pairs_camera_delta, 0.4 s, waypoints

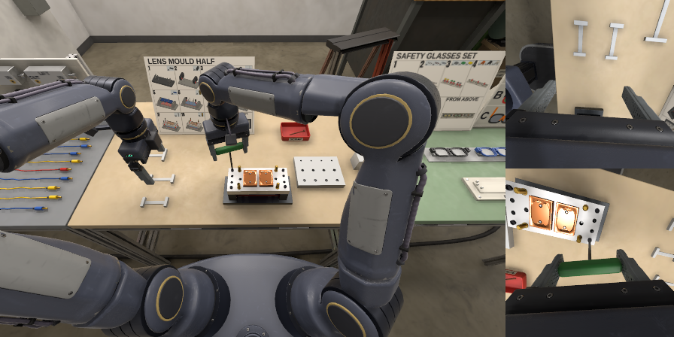R -69 -49 609, 0 57 82, -95 26 -19, 83. L -278 -14 579, 0 57 82, 0 -82 57, 106. Base. Head 0 55. Camera 656, 0 -57 -82

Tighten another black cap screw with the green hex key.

R: position x=+1 y=+0 z=+0 rotation rx=-0.1 ry=-31.7 rz=-45.6 grip=-13 | L: position x=+0 y=+0 z=+0 rotation rx=+0.0 ry=-0.1 rz=+0.0
